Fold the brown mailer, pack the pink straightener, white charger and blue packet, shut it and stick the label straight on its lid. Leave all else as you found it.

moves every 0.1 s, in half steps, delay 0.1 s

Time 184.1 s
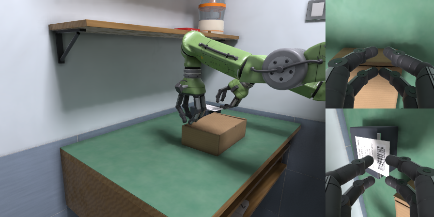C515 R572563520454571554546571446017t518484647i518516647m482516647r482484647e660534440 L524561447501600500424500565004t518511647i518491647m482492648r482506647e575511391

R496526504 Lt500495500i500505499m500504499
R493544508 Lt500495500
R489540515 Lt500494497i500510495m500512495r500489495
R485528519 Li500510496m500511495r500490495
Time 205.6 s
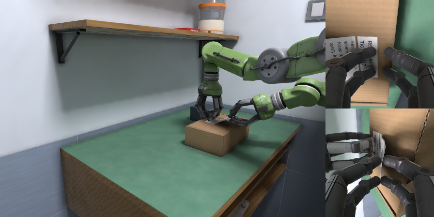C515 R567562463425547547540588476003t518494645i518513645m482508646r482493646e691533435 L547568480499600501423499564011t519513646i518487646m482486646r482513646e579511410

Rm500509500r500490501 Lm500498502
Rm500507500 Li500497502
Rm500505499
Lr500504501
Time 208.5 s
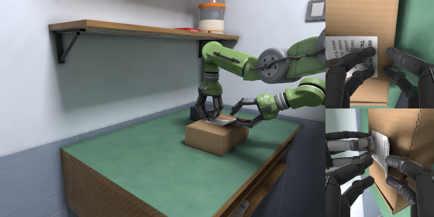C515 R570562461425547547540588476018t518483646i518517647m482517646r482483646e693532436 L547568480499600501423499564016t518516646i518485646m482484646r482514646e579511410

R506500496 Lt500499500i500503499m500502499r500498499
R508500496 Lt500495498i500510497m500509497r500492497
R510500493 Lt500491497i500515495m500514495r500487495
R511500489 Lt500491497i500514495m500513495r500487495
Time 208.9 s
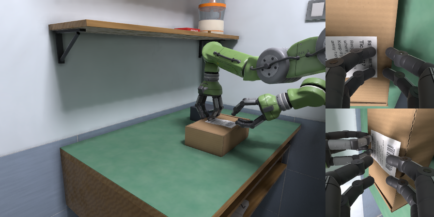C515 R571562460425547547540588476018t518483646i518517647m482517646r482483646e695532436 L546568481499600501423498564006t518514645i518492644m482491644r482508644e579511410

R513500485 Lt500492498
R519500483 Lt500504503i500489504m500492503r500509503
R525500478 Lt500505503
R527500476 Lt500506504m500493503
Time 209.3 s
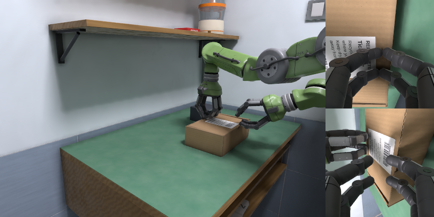C515 R575562456425547547540588476018t518483646i518517647m482517646r482483646e698531439 L547568481499600501423498564004t518511645i518491645m482490644r482509645e579511410

R523500481 Lt500506503m500494502r500506502
Lt500505503i500495502m500495502r500505502
Lt500506503i500495502m500495502
Li500495502r500505502
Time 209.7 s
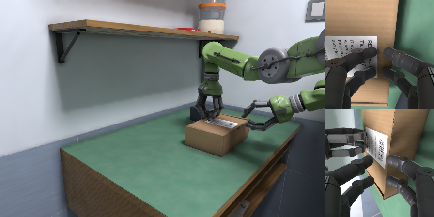C515 R578562454425547547540588476018t518483646i518517647m482517646r482483646e700530442 L547568480499600501423499564009t519513646i518488646m482487646r482513646e579511410

Li500495502m500495502
Lt500507503i500495502r500505502
R502500504t500497500i500503499m500503500r500497500 Li500495502m500495502
R522498525t500491500i500508499m500508500r500491500 L500514494t500507503i500494502r500505502
R541496550t500486500i500514500m500514500r500486500 L500510494m500495502
R550494561500500498500t500483500i500517500m500517500r500483500 L500506494t500508503r500505502
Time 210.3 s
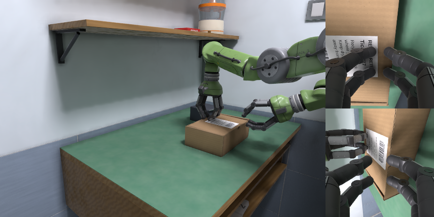C515 R580562456425547547540588476024t518480646i518520646m482520646r482480646e702529441 L547568480499600501423499564011t519513646i518486646m482486646r482514646e579511410

R548492563498500496500t500482500i500519500m500519500r500481500 L500502494m500496502
R540482568491500489500t500482500i500519500m500519500r500481500e512482399 L500500496
R530470568487502483500t500482500i500519500m500519500r500481500e471500396 L498496496i500501500m500499501
R522470557485500483500t500482500i500519500m500519500r500481500e445516423 L498496496t499504501i500503499m500501500r500501500
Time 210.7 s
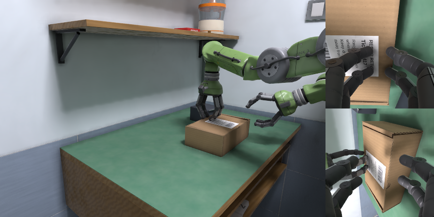C515 R590560470427552545544586473066t518459647i518540647m482540647r482460647e711524425 L547567480500600500423500564019t519517648i518482648m482482648r482517648e579510410

R515474547487498483500t500485500i500519500m500519500r500481500 L498494496t500499499i500504499m500503499r500497499
R511476543487498483500t500482500i500519500m500519500r500481500 L500492498t500495498m500504498
R500476540483500479500t500485500i500517499m500517499r500483499 L502490498t500494498r500497499
R488478539480500475500t500491500 L504490498
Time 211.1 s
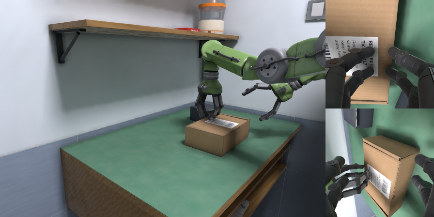C515 R594555481434565539554576465110t518438647i518563647m482564647r482437647e698527413 L547566480500600500423500564018t518519648i518485647m482484648r482516647e579510410

R482476537478500473500t500495500i500505500 Lt500498499
R480476537478500471500t500496499m500501500r500499500
R480476535478500471500t500498500
R482478531478500475500
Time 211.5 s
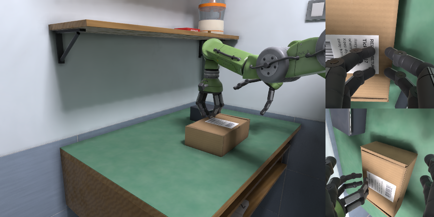C515 R591550489448581528567559455126t518426647i518575646m482574646r482426646e678530426 L547565480500600500423500564013t518514647i518485647m482485647r482515647e579510410

R491484517487502485500
Re462536534
Re477542519
R502500496
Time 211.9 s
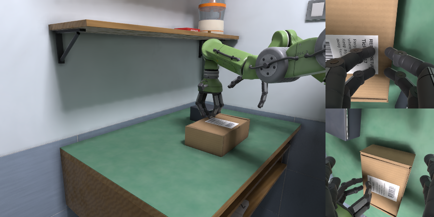C515 R589547494458589520573546449126t518426647i518574647m482574646r482426646e666527435 L547565480500600500423500564013t518514647i518485647m482485647r482515647e579510410

L506498494
L531494482502502504500
L553494475504502506500
L543508479
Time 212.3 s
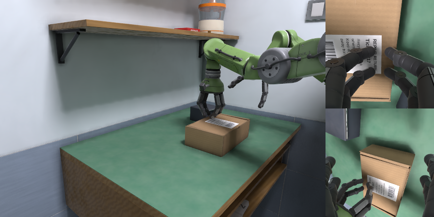C515 R589548494458589520573546449126t518426647i518574647m482574646r482426646e666527435 L550565479499600501423499564013t518514647i518485647m482486647r482515647e581511408

L517520491
L502524498
L498520500
hold
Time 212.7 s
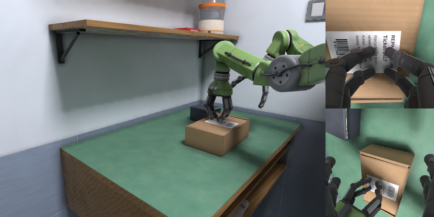C515 R589547493458589520573546449126t518426647i518574647m482574646r482426646e666527435 L555568476497600502424497564013t518514647i518485647m482486647r482515647e585515404

L500506496
L500494496
L498482494
L489476483
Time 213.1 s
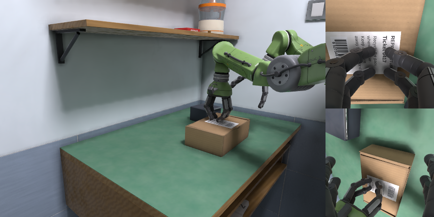C515 R589548494458589520573546449126t518426647i518574647m482574646r482426646e666527435 L555567476497600502424497564013t518514647i518485647m482486646r482515647e584515404

L482484473
L487502479
L494518492
L500524498
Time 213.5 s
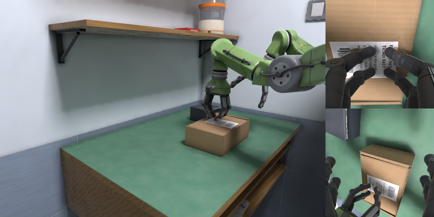C515 R589547493458589520573546449126t518426647i518574647m482574646r482426646e666527435 L552566473498600502424497564013t518514647i518485647m482486647r482515647e584515402

L502518500
hold
L502506498
L502494498
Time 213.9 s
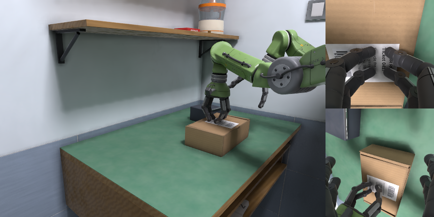C515 R589547493458589520573546449126t518426647i518574647m482574646r482426646e666527435 L552568473497600502424497564013t518514647i518486646m482486646r482514646e584516401

L506482494
L523474481
L544476463
L553488455
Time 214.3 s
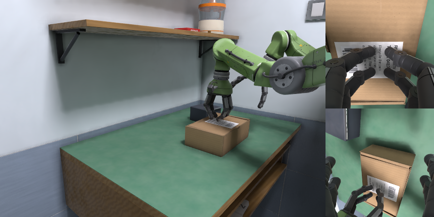C515 R589548494458589520573546449126t518426647i518574647m482574646r482426646e666527435 L555565470497600502424497564013t518514647i518486647m482486646r482515647e585516400

L548500459
L529516476
L507526492
L500528498
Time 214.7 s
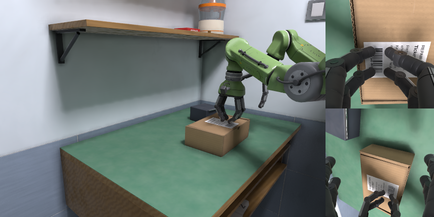C515 R589547493458589520573546449126t518426647i518574647m482574646r482426646e666527435 L563566463497600502424496564013t518514647i518486647m482486646r482515647e590519392

L500520500
L502510498
L502506496
L502492496
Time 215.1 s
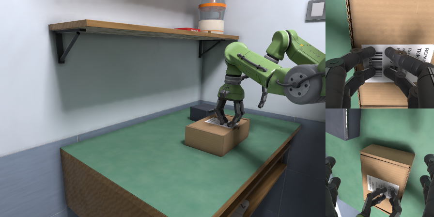C515 R589547493458589520573546449126t518426647i518574647m482574646r482426646e666527435 L563568464497600502424496564012t518514647i518486646m482486646r482514647e590520391

L502480500
L513474513
L521482523
L515502515
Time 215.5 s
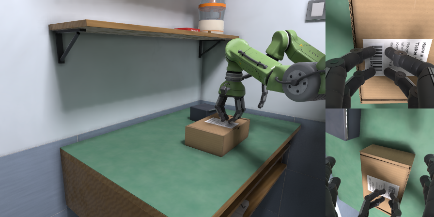C515 R589548494458589520573546449126t518426647i518574647m482574646r482426646e666527435 L564565466498600502424497564013t518514647i518486647m482486646r482515647e590519393

L506518504
L502524498
L500520498
L500510498
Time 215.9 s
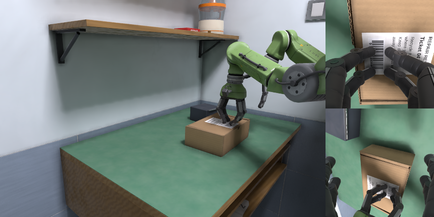C515 R589548494458589520573546449126t518426647i518574647m482574646r482426646e666527435 L566568467497600502424497564013t518514647i518486647m482486646r482514647e591520394

L500506498
L500492498m500499500
L500478498
L500470498
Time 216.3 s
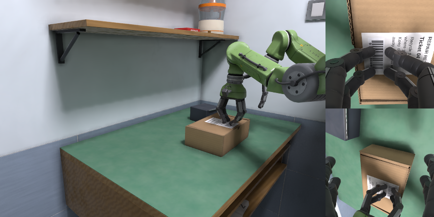C515 R589548494458589520573546449126t518426647i518574647m482574646r482426646e666527435 L565566467497600502424497564013t518514647i518485647m482486646r482515647e591519394

L502474498
L502486496
hold
L500498498
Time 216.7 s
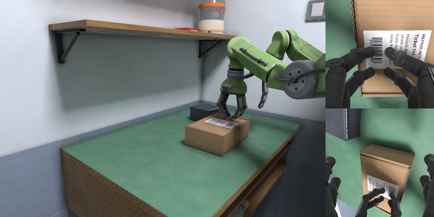C515 R589547494458589520573546449126t518426647i518574647m482574646r482426646e666527435 L566563467497600502424497564013t518514647i518485647m482485646r482515647e591518394

hold
hold
L498494496t500501500i500499500
L487470479498500498500t500506500i500494500m500494500r500506500
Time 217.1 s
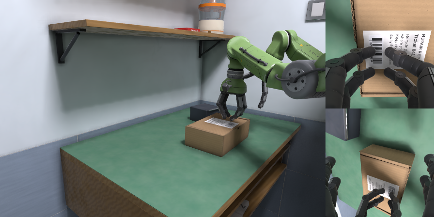C515 R589548494458589520573546449126t518426647i518574647m482574646r482426646e666527435 L565563467498600502424497564013t518514647i518485647m482485646r482515647e590518394

L471448456496500496500t500512500i500488500m500489500r500512500
L452450433498500496500t500516500i500484500m500484500r500516500
L437464418t500518500i500482500m500482500r500518500
L430472410t500518500i500481500m500481500r500519500
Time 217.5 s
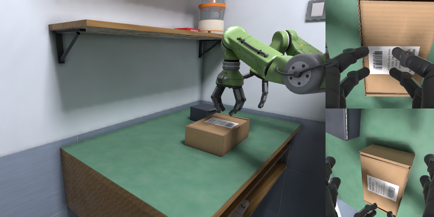C515 R589548494458589520573546449126t518426647i518574647m482574646r482426646e666527435 L558554457500600501424499564039t518528647i518473647m482474647r482527647e589514390

L428474408t500518500i500481500m500480500r500519500
L428474408t500518500i500480500m500480500r500520500
L435474414t500518500i500481500m500481500r500519500
L458484444t500519500i500481500m500481500r500519500
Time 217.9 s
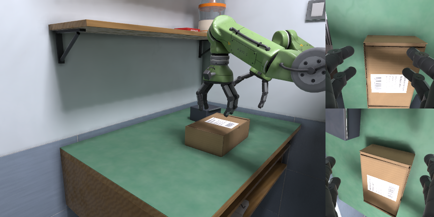C515 R589548494458589520573546449126t518426647i518574647m482574646r482426646e666527435 L541548436500600501424499564090t518553647i518448647m482448647r482552647e587509379

Lt500518500i500481499m500481500r500519499
Li500484499m500484499r500516499
L502498500t500506500
L502498498t500505500m500496500
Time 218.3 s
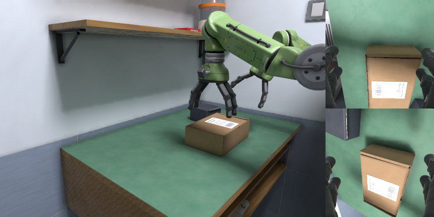C515 R589548494458589520573546449126t518426647i518574647m482574646r482426646e666527435 L539548434500600500424500565126t518571647i518428647m482428647r482572647e587509378

hold
Lt500502499
hold
Lt500499500
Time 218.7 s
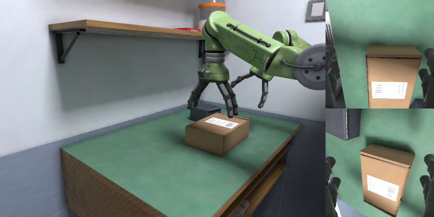C515 R589548493458589520573546449126t518426647i518574647m482574646r482426646e666527435 L539547434500600500424500565126t518574646i518426646m482426647r482574646e587509378

hold
hold
hold
hold
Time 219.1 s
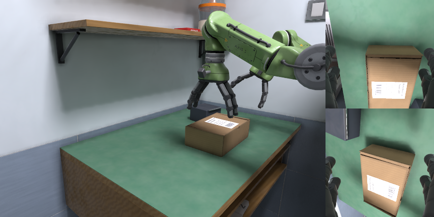C515 R589548494458589520573546449126t518426647i518574647m482574646r482426646e666527435 L539547434500600500424500565126t518574647i518426646m482426647r482574646e587509378

hold
hold
hold
hold
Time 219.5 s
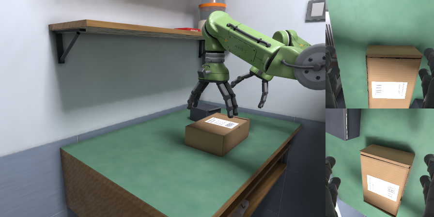C515 R589548494458589520573546449126t518426647i518574647m482574646r482426646e666527435 L539547434500600500424500565126t518574647i518426646m482426647r482574646e587509378

done
